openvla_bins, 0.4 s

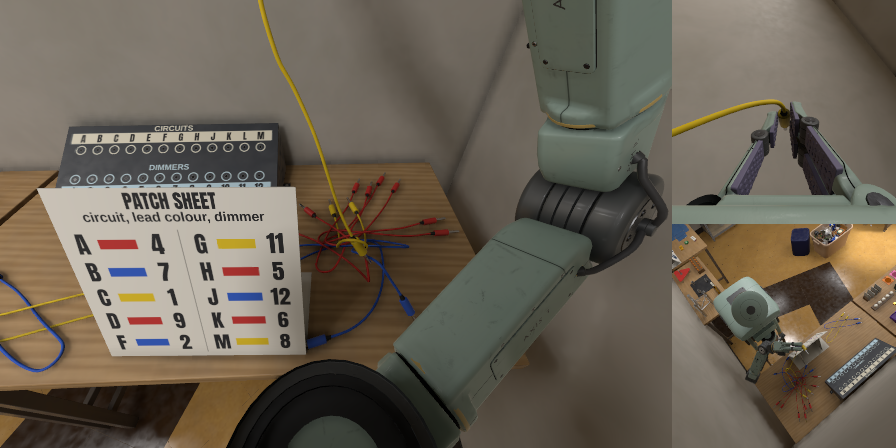R -81 -420 103, -61 -78 15, 40 -47 -79, 15. Base. Head -2 47. Camera 1313, 0 -68 -73

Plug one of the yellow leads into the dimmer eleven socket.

198 136 111 148 170 148 1 128 128 128 128 128
